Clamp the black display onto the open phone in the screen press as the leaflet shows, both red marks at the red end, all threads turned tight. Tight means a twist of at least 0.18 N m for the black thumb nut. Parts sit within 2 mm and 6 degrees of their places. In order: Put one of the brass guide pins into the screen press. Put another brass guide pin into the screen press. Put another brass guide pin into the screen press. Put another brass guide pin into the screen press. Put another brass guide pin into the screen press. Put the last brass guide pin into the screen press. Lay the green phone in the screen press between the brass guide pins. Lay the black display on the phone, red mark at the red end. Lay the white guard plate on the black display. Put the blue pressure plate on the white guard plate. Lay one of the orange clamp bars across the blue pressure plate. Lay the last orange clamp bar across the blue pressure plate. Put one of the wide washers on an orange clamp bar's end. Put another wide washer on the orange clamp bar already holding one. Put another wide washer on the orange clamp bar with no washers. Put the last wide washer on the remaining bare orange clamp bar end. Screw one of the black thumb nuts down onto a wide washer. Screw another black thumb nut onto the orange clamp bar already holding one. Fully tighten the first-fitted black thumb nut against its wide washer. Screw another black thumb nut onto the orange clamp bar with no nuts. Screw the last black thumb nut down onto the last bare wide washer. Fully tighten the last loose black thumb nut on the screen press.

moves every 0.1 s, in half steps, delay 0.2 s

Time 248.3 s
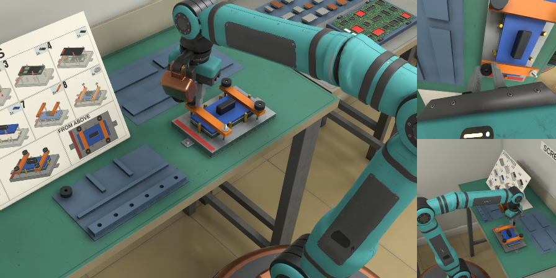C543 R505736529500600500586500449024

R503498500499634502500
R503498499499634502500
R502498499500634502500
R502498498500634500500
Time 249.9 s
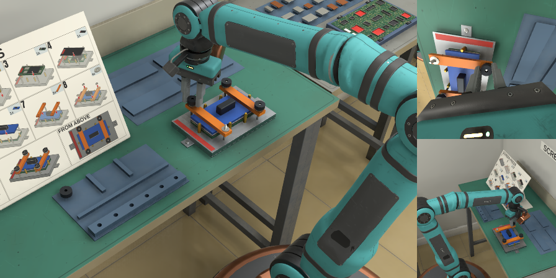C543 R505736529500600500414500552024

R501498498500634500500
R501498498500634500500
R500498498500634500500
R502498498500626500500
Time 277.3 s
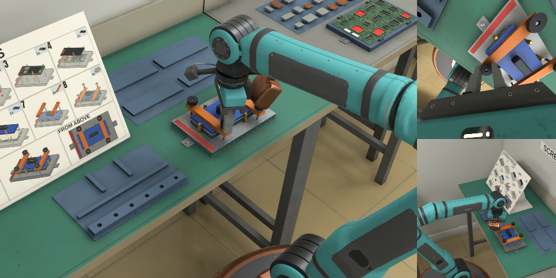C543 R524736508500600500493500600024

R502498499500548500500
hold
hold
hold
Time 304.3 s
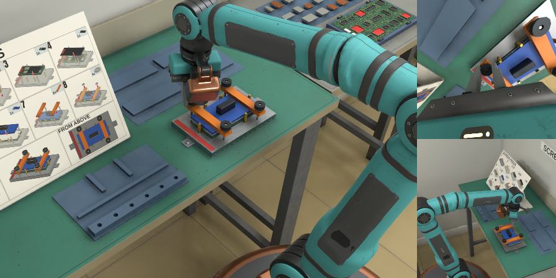C543 R505736529500600500597500522024

R502498500500626500500
R502498500500630500500
R502498499500632500500
R502498499500632500500
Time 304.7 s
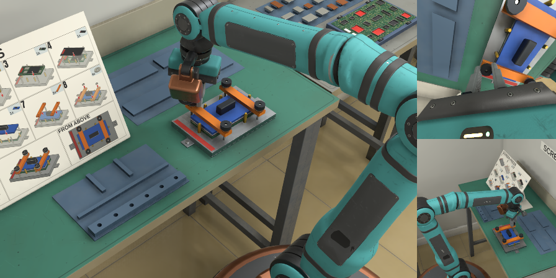C543 R505736529499600500595501468024

R502498499500632500500
R503498500500632500500
R503498499500632500500
R502498499500632500500
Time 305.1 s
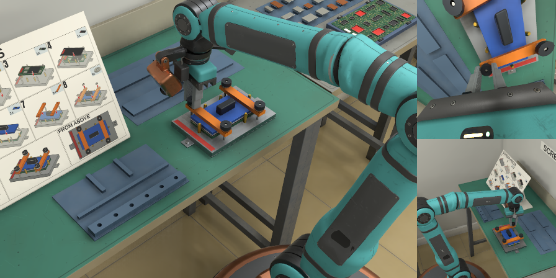C543 R505736529500600500546501411024

R502498498498630500500
R502498498498630500500
R502498499500630500500
R502498499500632500500
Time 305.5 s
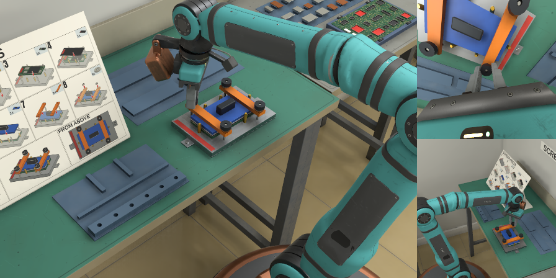C543 R505736529500600500471500404024

R502498499500632500500
R501498498500630500500
R501498498500630500500
R503498499500630500500
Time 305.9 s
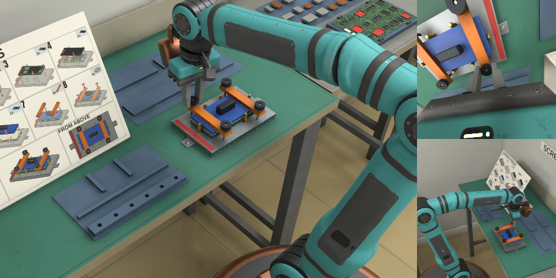C543 R505736529500600500413500451024

R502498498500632500500
R502498498500632500500
R501498498500632500500
R501498497500632500500
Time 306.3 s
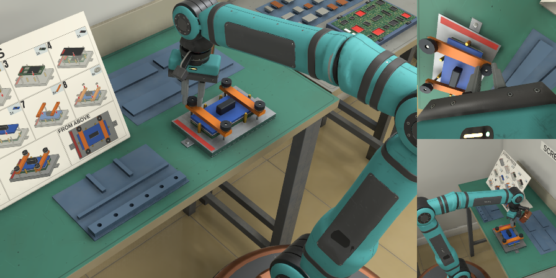C543 R505737529500600500403500524024

R502498499500630500500
R501498499500622500500
R501498498500608500500
R501498498500576500500
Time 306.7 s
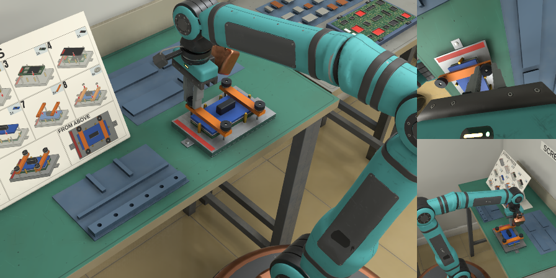C543 R505737529500600500447500585024

hold
hold
hold
hold
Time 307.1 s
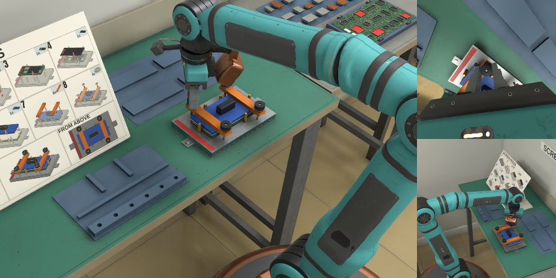C543 R505737529500600500492500600024

hold
R502498498500502500510
hold
hold
hold
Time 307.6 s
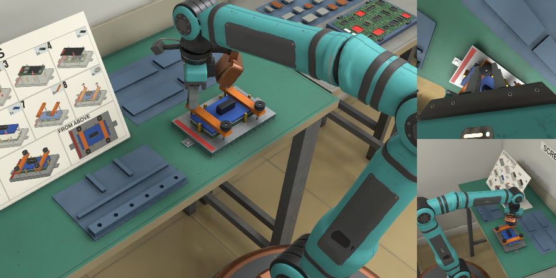C543 R505737529500600500494500600028

hold
hold
R500480500
R502460498500500500536
R508432496
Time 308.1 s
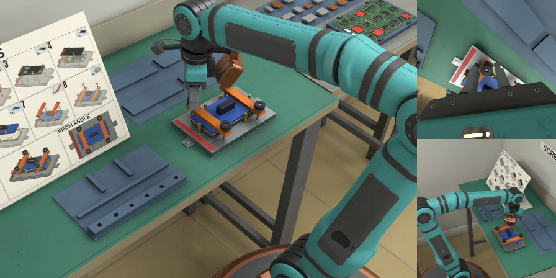C543 R505736529500600500494500600034

R517412491
R531398486
R545394479
R558400473
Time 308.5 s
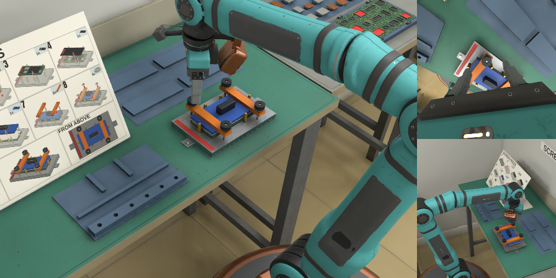C543 R507725528500600500494500600070

R562412472
R552430475
R539448480
R523470487
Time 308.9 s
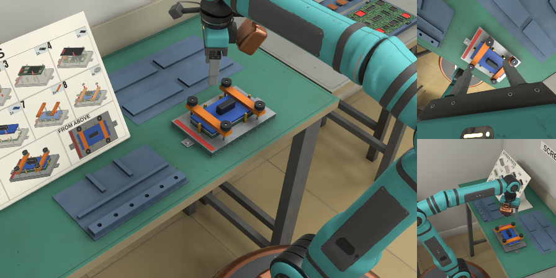C543 R516709524500600500494500600070

hold
hold
hold
hold
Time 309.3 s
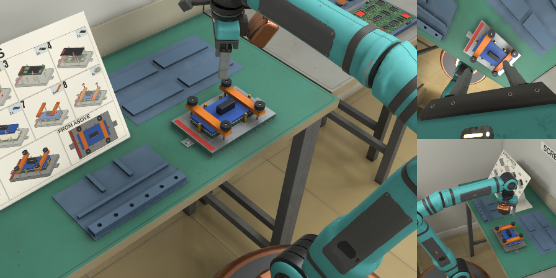C543 R520704522500600500494500600070

hold
hold
hold
hold
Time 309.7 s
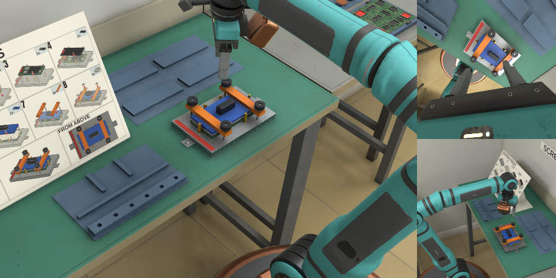C543 R520704522500600500494500600070

hold
hold
hold
hold
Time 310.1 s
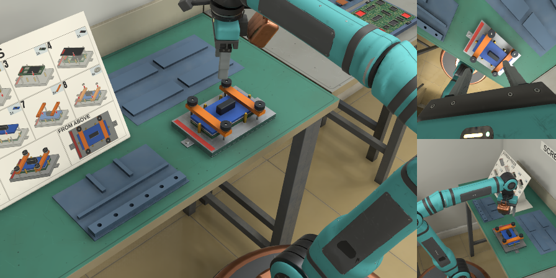C543 R520704522500600500494500600070

done
